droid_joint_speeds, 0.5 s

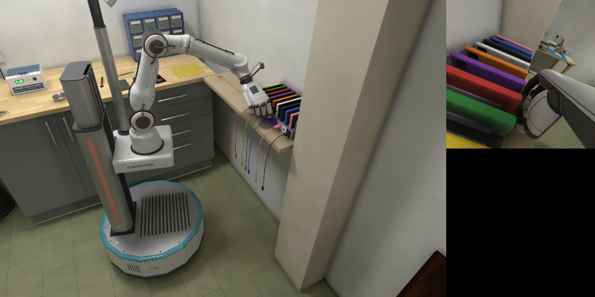R joints -9 12 104 -64 66 97, 669 -36 927, 25 5 -97, 22 -98 1, 5, tips 25 48 155, 27 83 158, 9 64 89, -14 61 80, -31 60 72. Torso joints 392. Base. Camera 241 -1273 1728, 13 78 -61, 98 -18 -1

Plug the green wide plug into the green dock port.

[0.00, 0.00, 0.00, 0.00, 0.00, 0.00, 0.93, -0.002, 0.000, 0.000, -0.002, 0.006, -0.001, -0.002, -0.002, 0.024, 0.000, -0.010, 0.017, 0.001, -0.006, 0.017, 0.000, 0.000, 0.000, 0.000]
